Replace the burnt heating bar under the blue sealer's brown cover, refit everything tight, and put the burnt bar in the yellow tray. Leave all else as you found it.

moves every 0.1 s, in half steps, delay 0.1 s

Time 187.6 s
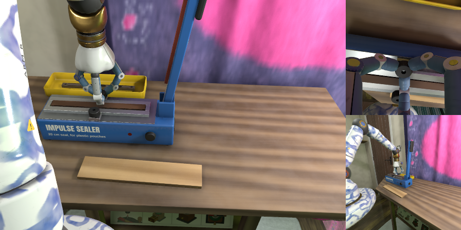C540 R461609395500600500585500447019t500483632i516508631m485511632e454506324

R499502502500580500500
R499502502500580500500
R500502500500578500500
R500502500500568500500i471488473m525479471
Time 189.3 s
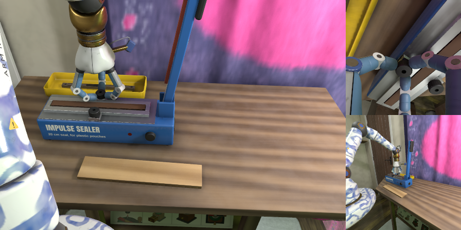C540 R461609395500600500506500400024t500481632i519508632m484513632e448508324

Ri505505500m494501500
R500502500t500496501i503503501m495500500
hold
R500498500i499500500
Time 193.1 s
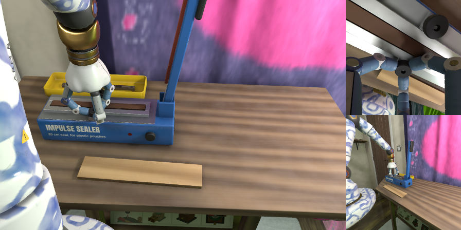C540 R461609377500600500600500497019t500482632i516509632m485509632e458499311

R500502500500528500500t500521484i473484473m526485474
R499502502500536500500t500522483i471484471m527484472
R499502502500538500500m526483472
R499502502500538500500m525482472
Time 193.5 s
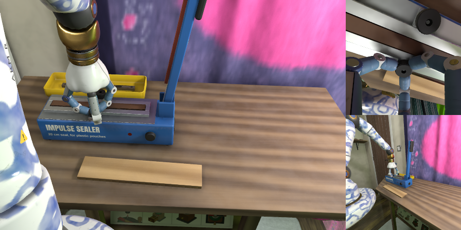C540 R461609377500600500597500475019t500482632i518507632m487511631e457499311

R499502502500538500500
R501502503500536500500
R501502503500534500500i468488471m522479473
R501502503500524500500
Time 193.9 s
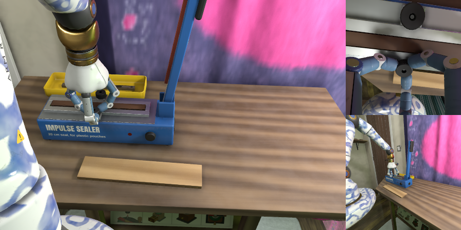C540 R461609376500600500588500452020t500483632i519505632m489512631e456499311

Ri467489470m521478473
hold
hold
Rt500512492i481492487m514489488
Rt500501500i499500500m501500500
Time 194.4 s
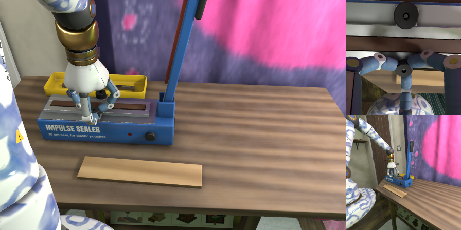C540 R461609376501600500586500449020t500482632i519505632m489512631e456499310

Rt500499500i500500501m499500500
Rt500498500i501501500m498501500
Rt500497500i501501500
Rt500497500i502501500m498501500
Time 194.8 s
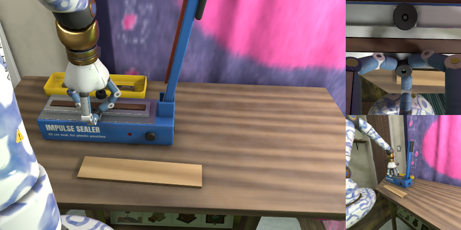C540 R461609377501600500585500448024t500480632i520506633m487514632e456499311

Rt500495500i504505500m492501500
Ri503506500m491501500
Rm493499500
Ri500503500
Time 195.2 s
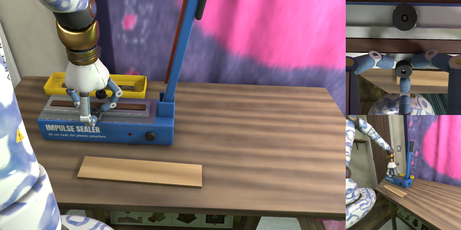C540 R461609377501600500585500448034t500475632i523511633m479514632e456499311

R501486498500498500500
R500460496500496500500
R500440472500476500500t500494500i505503500m496502500
R503436437500442500500t500490504i510506506m491505506
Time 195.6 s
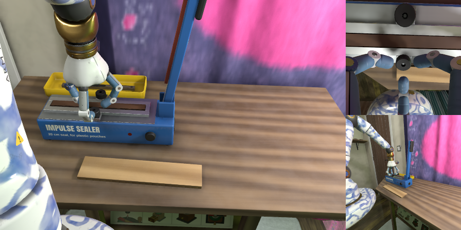C540 R461601375501600500589500454037t500474632i524513633m477513632e458496305

R504438409500416500500t500488508i510507509m489506509
R506442398498408499500t500493506i507505506
R506442398498404499500t500497503
R507442396498404499500i501500501
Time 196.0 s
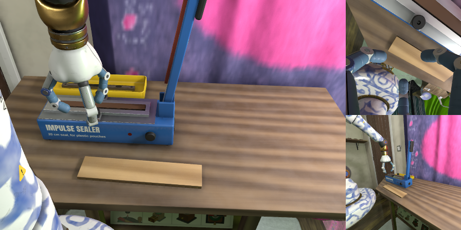C540 R462588356500600501599500514061t500463639i534520640m467519641e469492281

R505448407498412499500
R502462427497430498500
R503476453496456500500
R502490478496480500500t500498501e521506480
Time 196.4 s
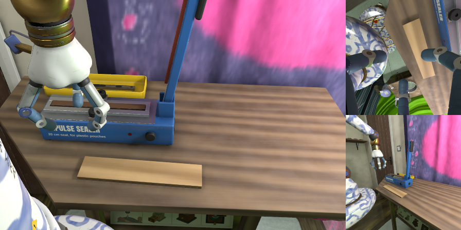C540 R463579340500600501580499560061t500463640i534519641m466520641e478494263

hold
hold
R500504500500500500500
R500502500
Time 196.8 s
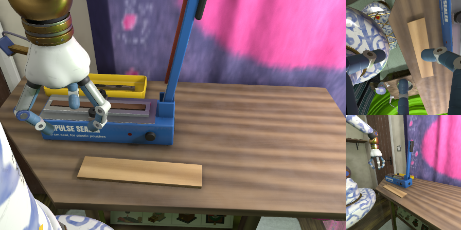C540 R463579339500600500578500562062t500461641i534519641m466520641e479494262

hold
hold
hold
hold
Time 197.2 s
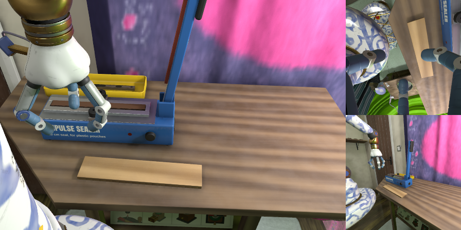C540 R463579339500600500578500562062t500461641i534519641m466520641e479494262

hold
hold
hold
hold
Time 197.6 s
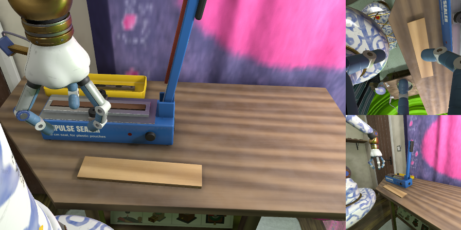C540 R463579339500600500578500562062t500461641i534519641m466520641e479494262

done
